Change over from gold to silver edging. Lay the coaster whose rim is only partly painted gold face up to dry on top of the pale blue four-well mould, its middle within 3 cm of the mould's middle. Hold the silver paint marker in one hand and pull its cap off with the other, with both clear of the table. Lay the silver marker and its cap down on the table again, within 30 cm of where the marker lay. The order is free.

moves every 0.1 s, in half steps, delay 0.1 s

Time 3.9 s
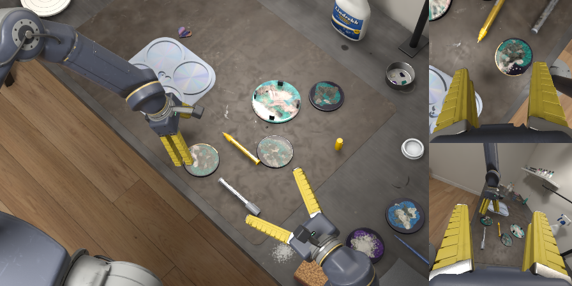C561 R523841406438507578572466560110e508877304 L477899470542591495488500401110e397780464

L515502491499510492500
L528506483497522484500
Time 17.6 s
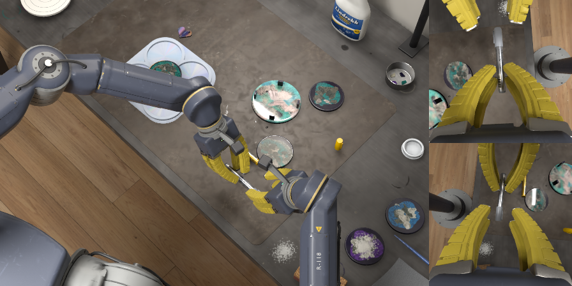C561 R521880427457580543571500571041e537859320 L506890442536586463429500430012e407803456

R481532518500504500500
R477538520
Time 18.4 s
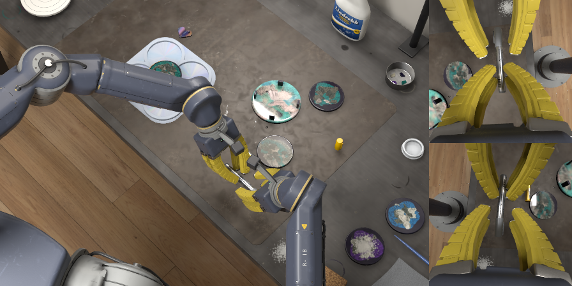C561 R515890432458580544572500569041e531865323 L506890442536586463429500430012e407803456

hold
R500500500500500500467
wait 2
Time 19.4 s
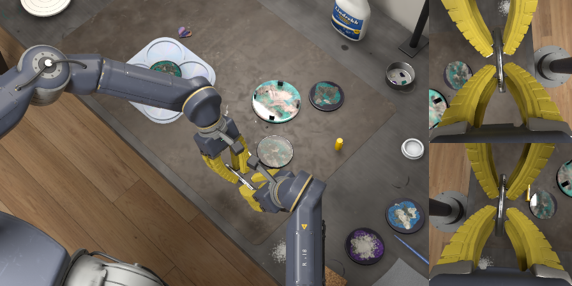C561 R515890432458580544572500569016e531865323 L506890442536586463429500430012e407803456

hold
R503502495 L498500502
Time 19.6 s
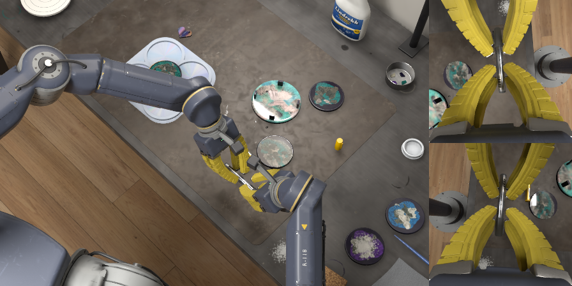C561 R515890432458580544572500569016e532865323 L506890442536586463429500430012e407803456

R507502493e497502494 L493500507
R514502485e500500488 L485500517
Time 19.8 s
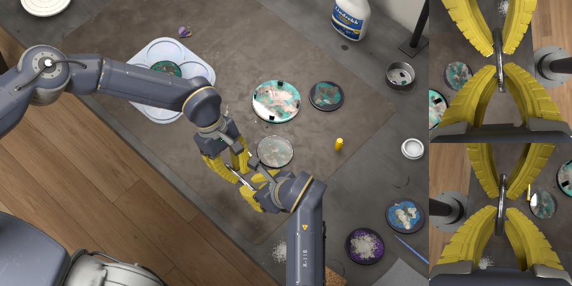C561 R515890432458579544572500569015e532865323 L506890441536585463429500430012e407803456

R521500480e505492481 L478500526
R523500478 L478500528
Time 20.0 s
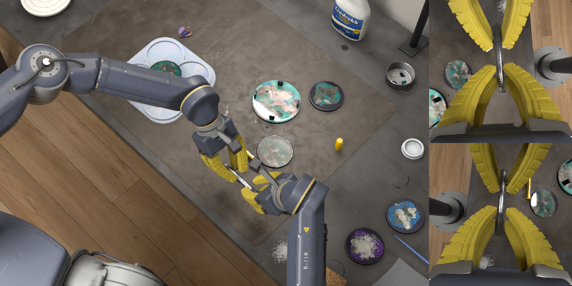C561 R517891430458579544572500569015e531865322 L504890443536585463429500430012e406803456

R517500483 L483498517
R510500490 L490500510
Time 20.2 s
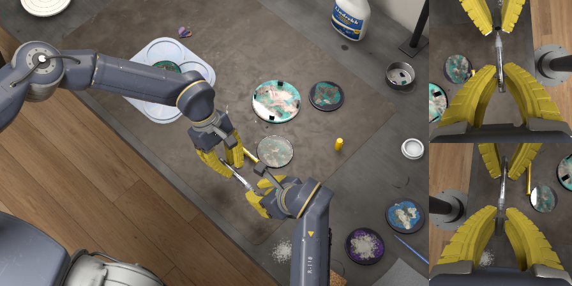C561 R519891427458580544572500569015e532864319 L501890446536586463429500430012e403803459

hold
R500500500
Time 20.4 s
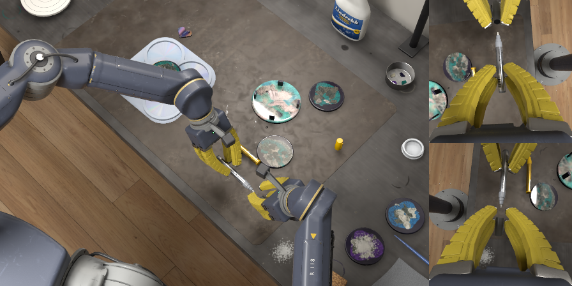C561 R520890427458580544572500569015e532863318 L501890447536586463429500430012e402802459

hold
R500504500 L500504500
R500524500 L500524500
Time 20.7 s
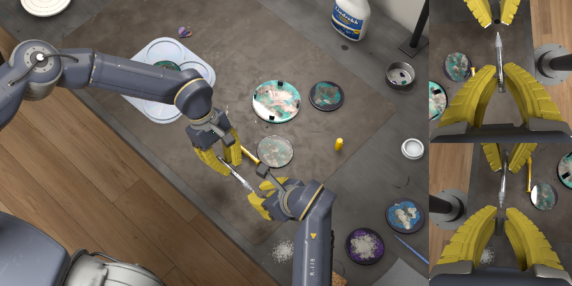C561 R520890427458580544572500569015e532863318 L501890447536586463429500430012e402803459

R500544500500498500500 L500546498
R502556500e480518499 L500558500
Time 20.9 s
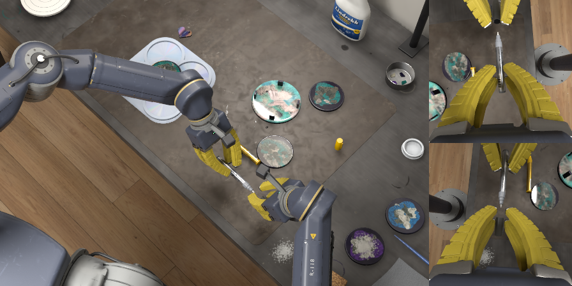C561 R520893427458580543572500569015e532864318 L501892447536586463429500430012e403804458

R502556500500498498500e478518502 L500556500
R500544500 L500544498
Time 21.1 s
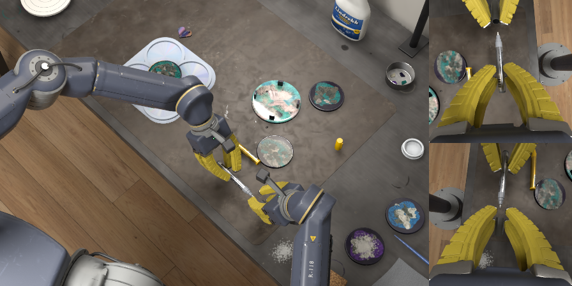C561 R520899427457580543571500570015e530866318 L501899447536586463429500430012e404809456

R502528500 L500530500
R500516500500500500500 L500516500
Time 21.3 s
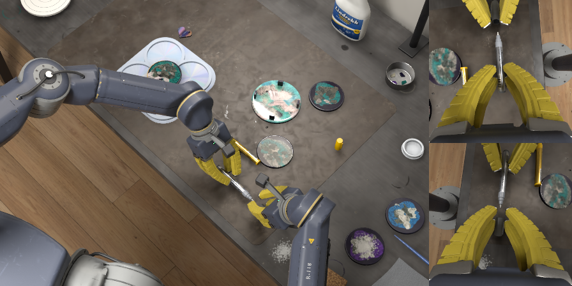C561 R520904427458580543571500570015e528867318 L501904447536586463429500430012e404814454

R500508500500500500521 L500508500500500500520
hold
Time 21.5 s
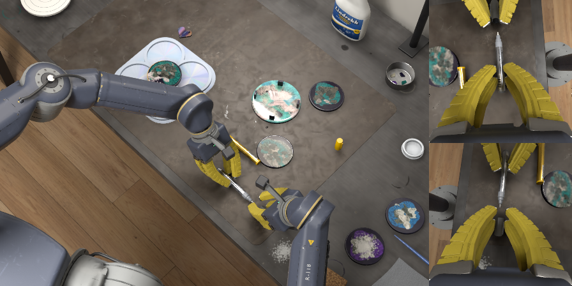C561 R520906427458580543571500570015e527868318 L501906447536586463429500430012e405815453

hold
hold
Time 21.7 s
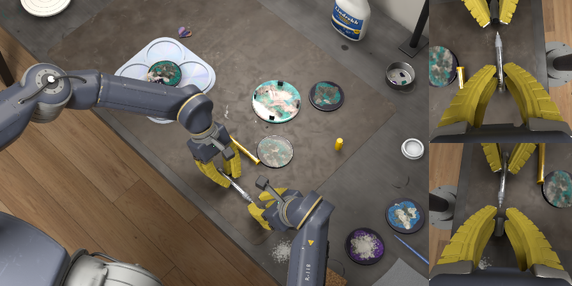C561 R520906427458580543571500570021e527868318 L501906447536586463429500430012e405815453

hold
hold
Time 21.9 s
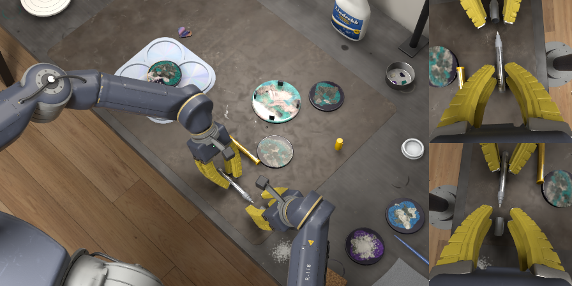C561 R521906427458580543571500570037e527868318 L501906447536586463429500430030e405815453

hold
hold
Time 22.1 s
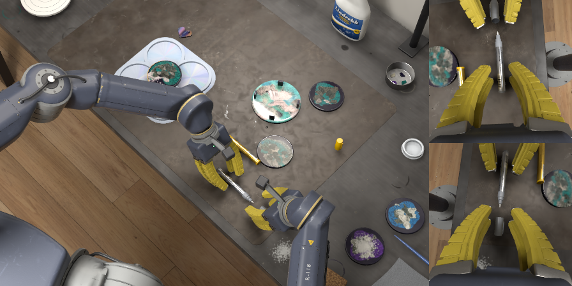C561 R520906427458580543571500570037e527868318 L501906447536586463429500430033e405815453

R500474498 L498474502
R503446495500500500540 L495444505500500500540e490448524
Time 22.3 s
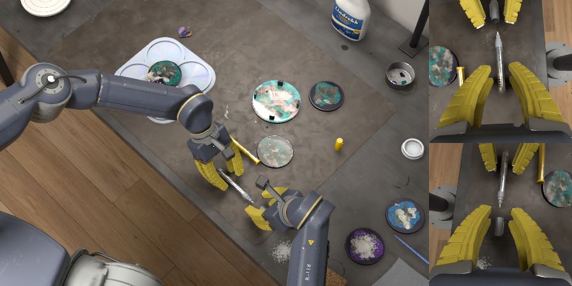C561 R520904427458580543571500570037e528867318 L501904447536586463429500430033e404814454

R514424487500500500540 L486424515500500500540
R523418480500500502540e534466488 L479418522500500500540
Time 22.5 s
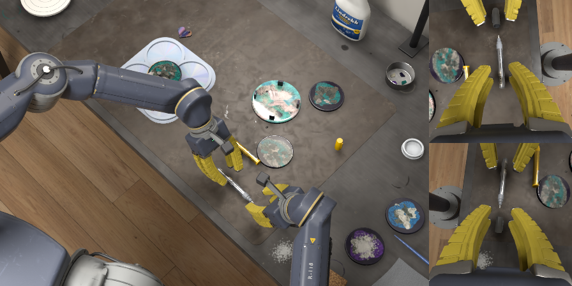C561 R522896426458580543571500570037e532864317 L500896448536586463429500430033e402806458

R528420473500500502540e533464482 L473420529500500500540
R529428471500500500540e533464480 L471428529498500500540
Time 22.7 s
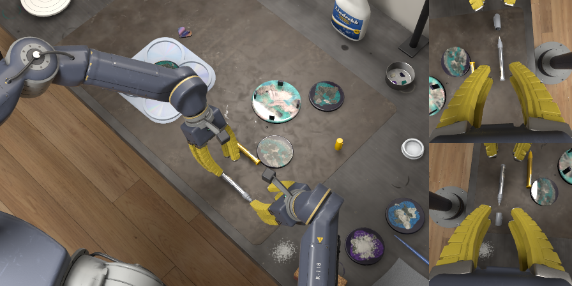C561 R525887423458580543571500570045e535860314 L496887451537586464429501429047e398799462

R526442473500498500540 L474442525498500500540
R519460481500498500540 L479458522500500500540
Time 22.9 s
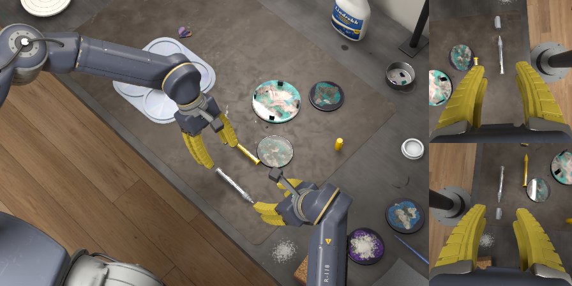C561 R528880420458580543571499570071e539856312 L494880454537586464429501429073e394793465

R510480490500500502539 L490480512500502502537
R504494497 L496494503
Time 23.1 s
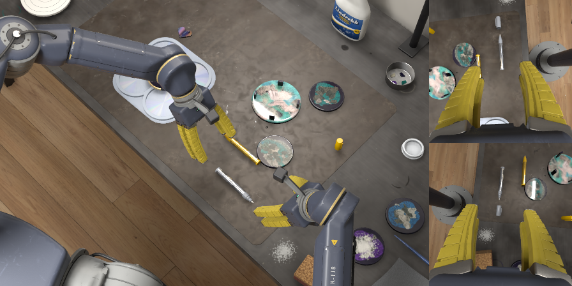C561 R529877418458580543571499570091e540854311 L492878456537586464429501429076e393792466

L502500498498500500500
hold
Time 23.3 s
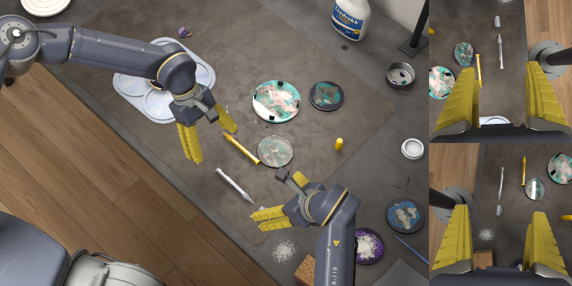C561 R529877418457580543571500570110e540854311 L492877455536586463429500430105e393791466

hold
L500500500
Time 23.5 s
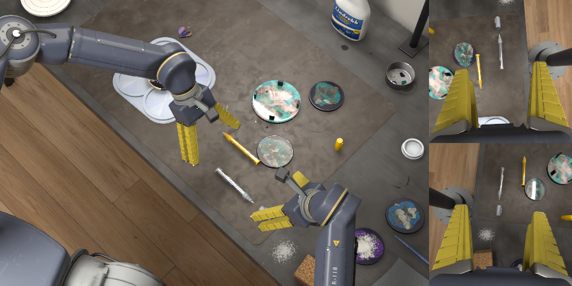C561 R529877418457580543571500570110e540854311 L492878455536586463429500429110e393792466

hold
hold
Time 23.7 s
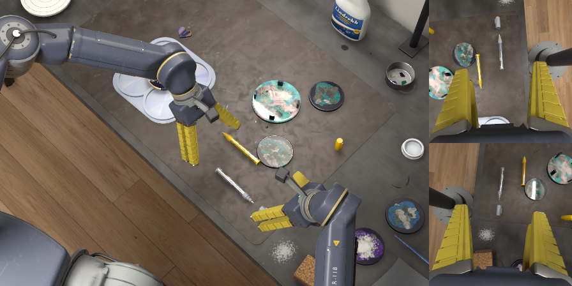C561 R529877418457580543571500570110e540854311 L492878455536586463429500430110e393792466

hold
hold
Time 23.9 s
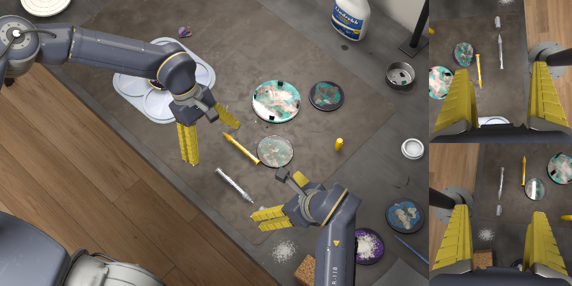C561 R529877418457580543571500570110e540854311 L492878455536586463429500430110e393792466

hold
hold
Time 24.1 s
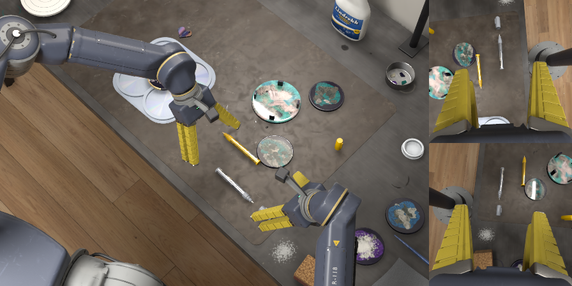C561 R529877418457580543571500570110e540854311 L492878455536586463429500430110e393792466

hold
hold
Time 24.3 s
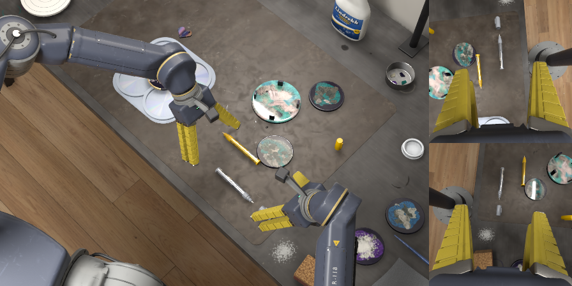C561 R529877418457580543571500570110e540854311 L492878455536586463429500430110e393792466

done
